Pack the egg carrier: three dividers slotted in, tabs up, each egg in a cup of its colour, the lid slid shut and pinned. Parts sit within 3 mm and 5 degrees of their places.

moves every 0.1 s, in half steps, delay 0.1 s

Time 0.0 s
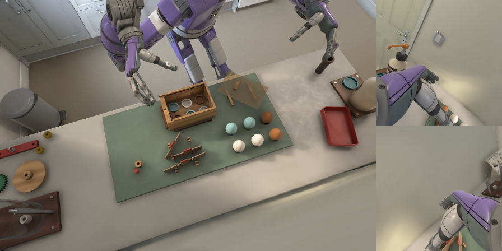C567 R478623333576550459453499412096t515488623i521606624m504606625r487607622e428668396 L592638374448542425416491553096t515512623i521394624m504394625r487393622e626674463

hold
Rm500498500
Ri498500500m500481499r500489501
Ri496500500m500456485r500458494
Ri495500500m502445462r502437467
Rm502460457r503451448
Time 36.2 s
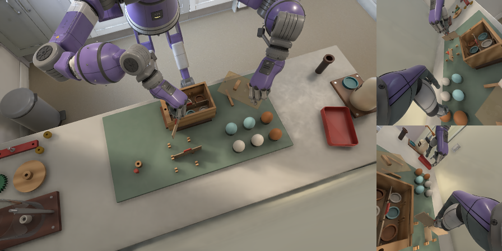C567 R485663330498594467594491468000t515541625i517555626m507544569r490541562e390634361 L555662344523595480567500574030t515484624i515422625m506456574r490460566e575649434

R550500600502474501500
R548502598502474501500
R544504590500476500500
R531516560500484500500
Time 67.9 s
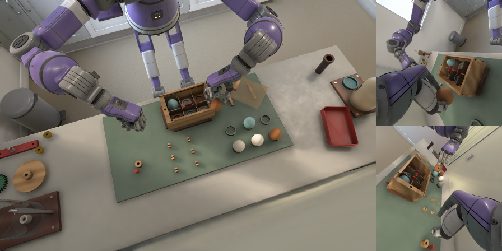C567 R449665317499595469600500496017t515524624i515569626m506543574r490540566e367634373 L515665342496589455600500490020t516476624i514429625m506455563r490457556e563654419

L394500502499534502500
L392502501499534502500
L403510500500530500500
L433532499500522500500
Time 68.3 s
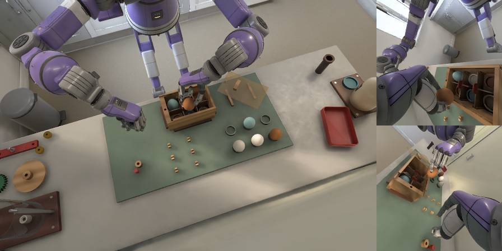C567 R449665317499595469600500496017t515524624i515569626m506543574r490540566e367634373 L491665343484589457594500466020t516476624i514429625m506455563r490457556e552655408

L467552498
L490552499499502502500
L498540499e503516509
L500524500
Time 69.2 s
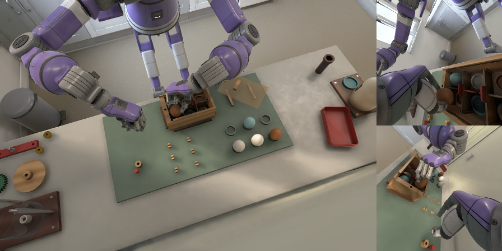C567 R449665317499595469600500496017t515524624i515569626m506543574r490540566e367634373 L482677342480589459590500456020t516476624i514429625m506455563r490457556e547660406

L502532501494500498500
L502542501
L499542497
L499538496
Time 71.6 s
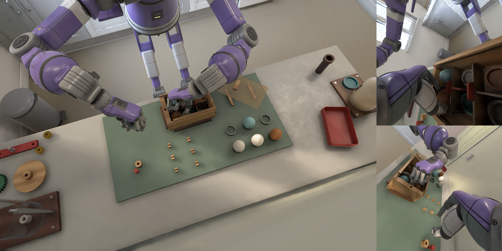C567 R449665317499595469600500496017t515524624i515569626m506543574r490540566e367634373 L482686342481588457590498456025t515480624i515425626m506456573r490460565e547665409

L527430507503492499500
L562446497509482499500r500500501
L590470487513472500500t500504500i500497500m500500501
L602490483515466500500
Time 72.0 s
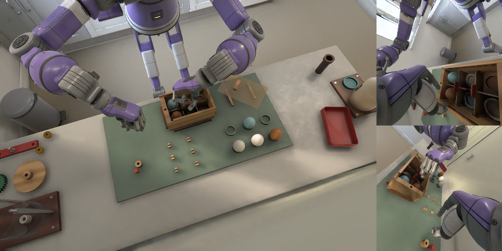C567 R449665317499595469600500496017t515524624i515569626m506543574r490540566e367634373 L491674343485590459593499465025t515480624i515425626m506456574r490460566e551659409

L607500480515464501500e540480526
L608504478515464501500
L610504479515464499500
L609506481515466499500
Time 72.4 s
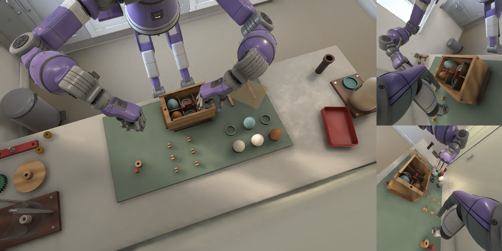C567 R449665317499595469600500496017t515524624i515569626m506543574r490540566e367634373 L515674339494594466600503490030t515484624i515422626m506456574r490460566e559655414

L611510483515464499500
L608514484515466499500
L605518486515466499500
L599526486513468500500
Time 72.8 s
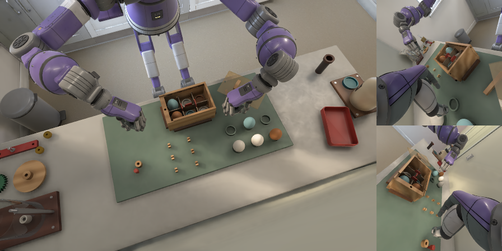C567 R449665317499595469600500496017t515524624i515569626m506543574r490540566e367634373 L538676336502597477599502516030t515484624i515422626m506456574r490460566e563652416

L576534491509476499500
L537536495505488497500
L511530497
L501516498
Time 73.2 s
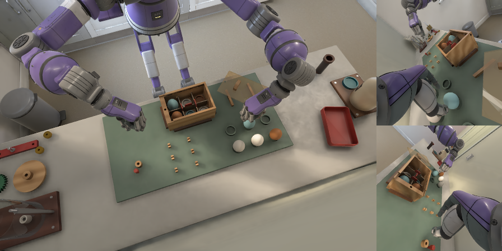C567 R449665317499595469600500496017t515524624i515569626m506543574r490540566e367634373 L552683334505599484595500530030t515484624i515422626m506456574r490460566e563650416

hold
hold
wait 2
L500508500
L501518503
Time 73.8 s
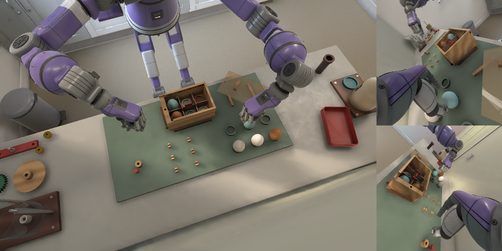C567 R449665317499595469600500496017t515524624i515569626m506543574r490540566e367634373 L552684334506598483595500530030t515484624i515422626m506456574r490460566e563651416

L501524503
L500524500
L501522498
L500520500
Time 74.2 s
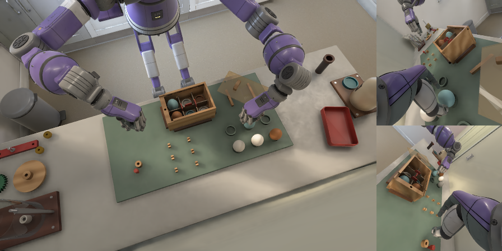C567 R449665317499595469600500496017t515524624i515569626m506543574r490540566e367634373 L552689335506598483595500530030t515484624i515422626m506456574r490460566e563653417

hold
L500502500
hold
Lt500494500i500506500
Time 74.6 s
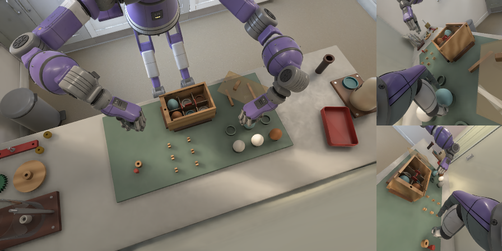C567 R449665317499595469600500496017t515524624i515569626m506543574r490540566e367634373 L552691334506598483595500530030t515484624i515422626m506456574r490460566e562654417

hold
Li500506500
Lt500496500i500506500
Lt500496500i500501499
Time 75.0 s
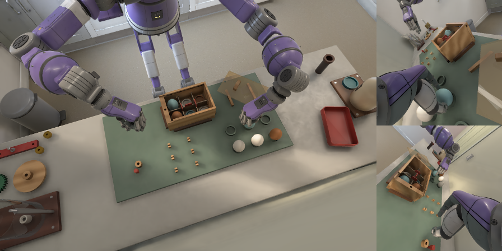C567 R449665317499595469600500496017t515524624i515569626m506543574r490540566e367634373 L552691334506598483595500530022t515479624i515428626m506456574r490460566e562654417

Li500506499m500500499
Lt500492498i501510497m500500497r500500497
Lt501488497i502514497
Lm500500497r500500497
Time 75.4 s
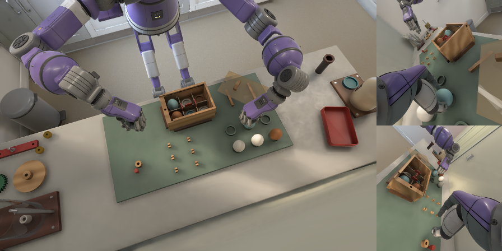C567 R449665317499595469600500496017t515524624i515569626m506543574r490540566e367634373 L552691334506598483595500530020t515478624i515430625m507456572r490460564e562654417

L500498500t501487497i502513497m500500497r500500497
L500488500i501513497m500500497
L500474500m500500497r500500497
L500454500e507476498
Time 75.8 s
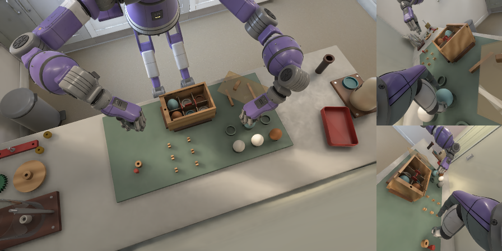C567 R449665317499595469600500496017t515524624i515569626m506543574r490540566e367634373 L552690334506598483595500530019t516477624i515430625m507456569r490460561e562654417

L500432500m500500497r500499497e508464494
L496414501e507458492
L484410503m500500497r500499498
L461424509
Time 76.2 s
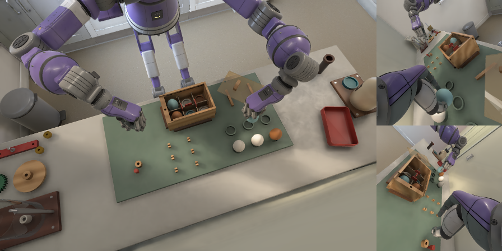C567 R449665317499595469600500496017t515524624i515569626m506543574r490540566e367634373 L551675335506598483595500530019t516477624i515430625m507456565r490459558e564647416

L431452513t500488497m500499498r500499499
L408476517
L400492518
L395496519
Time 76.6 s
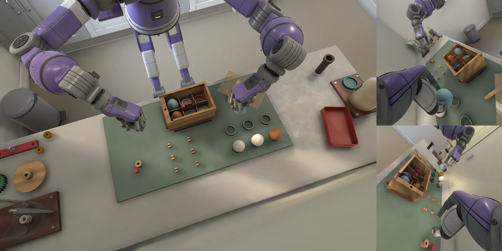C567 R449665317499595469600500496017t515524624i515569626m506543574r490540566e367634373 L536665338506598483595499530020t515477624i515430625m507455563r490458556e564646416

L397498519
L397498519e487510489
L397498519
L400500518
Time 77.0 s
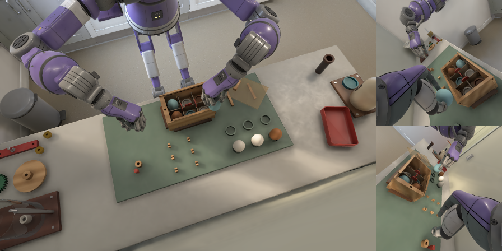C567 R449665317499595469600500496017t515524624i515569626m506543574r490540566e367634373 L514665342506598483595499531020t515477624i515430625m507455563r490458556e561649414

L404508517
L424524515
L457546509
L484554503
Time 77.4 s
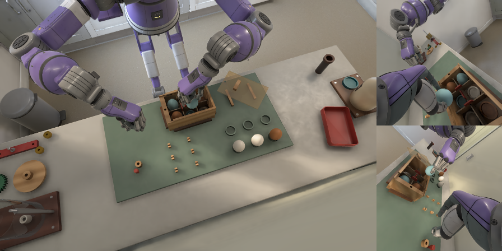C567 R449665317499595469600500496017t515524624i515569626m506543574r490540566e367634373 L495668345506598483595499530020t515477624i515430625m507455563r490458556e556652410

L498546499
L500528500
L500514500
hold
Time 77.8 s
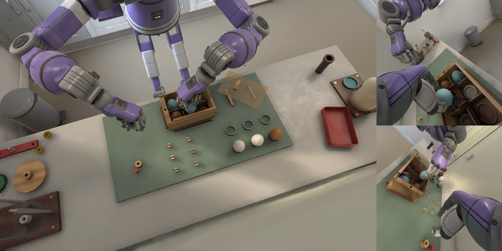C567 R449665317499595469600500496017t515524624i515569626m506543574r490540566e367634373 L494677345506598483595500530020t515477624i515430625m507455563r490458556e556657412

hold
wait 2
L500514500t500489498i502512498r500499499
L500528500501500498500t500490498i502511498
L500536500t500491498i501510498
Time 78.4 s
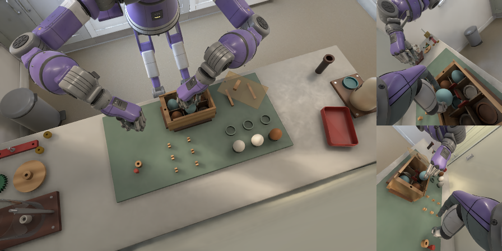C567 R449665317499595469600500496017t515524624i515569626m506543574r490540566e367634373 L494678345506598483595500530020t515477624i515430625m507455563r490457556e556658412

L501538498
L500534500
L500524500i501509498
L500512500
